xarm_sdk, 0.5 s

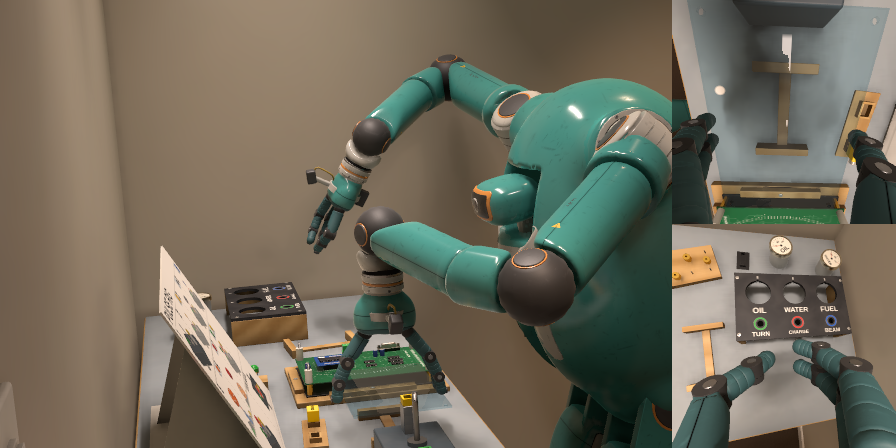R 406 -398 174, 47 -20 -86, -5 -98 20, 17, tips 0 -18 145, 12 17 147, -12 17 147. L 392 179 64, 1 0 -100, 100 -2 1, 126, tips 0 76 145, 12 -77 145, -12 -77 145. Base. Camera 673 1689 600, -14 -97 -18, -99 16 -7
right.set_servo_cartesian([406.0, -397.7, 173.6, 166.9, -27.9, 3.1])
right.set_gripper_position(117)
right.move_thumb(0.0, -17.7, 145.2)
right.move_index(11.5, 16.9, 146.7)
right.move_middle(-11.5, 16.8, 146.5)
left.set_servo_cartesian([392.3, 178.6, 64.4, 179.5, 0.0, 88.7])
left.set_gripper_position(850)
left.move_thumb(0.0, 76.1, 144.6)
left.move_index(11.5, -76.7, 144.9)
left.move_middle(-11.5, -76.6, 145.2)
base.move(0.0, 0.0, 0.0)

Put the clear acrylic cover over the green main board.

right.set_servo_cartesian([406.2, -397.7, 173.4, 166.9, -27.9, 3.1])
right.move_thumb(0.0, -17.8, 145.2)
right.move_middle(-11.5, 16.5, 146.6)
left.set_servo_cartesian([393.1, 125.0, 89.5, 179.4, 0.0, 69.1])
left.set_gripper_position(816)
left.move_thumb(0.0, 64.2, 148.5)
left.move_index(11.5, -67.1, 148.5)
left.move_middle(-11.5, -68.3, 148.0)
base.move(0.2, 0.0, 0.0)
